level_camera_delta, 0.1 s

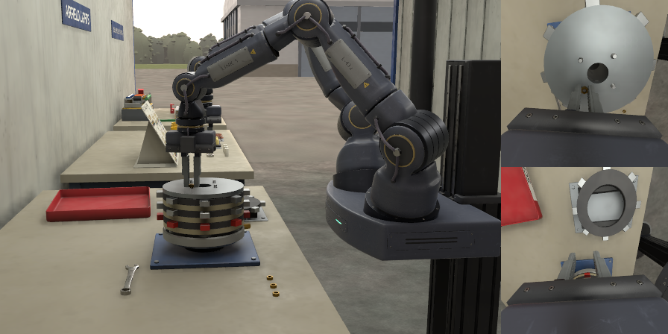R -138 250 1670, 0 100 -1, 99 0 10, 33. L -139 287 1388, 0 100 0, 99 0 -10, 12. Base. Camera 1289, 0 18 98, 100 0 0

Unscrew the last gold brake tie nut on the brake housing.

R500500500500500500500 L500500500500443500496 B500500500
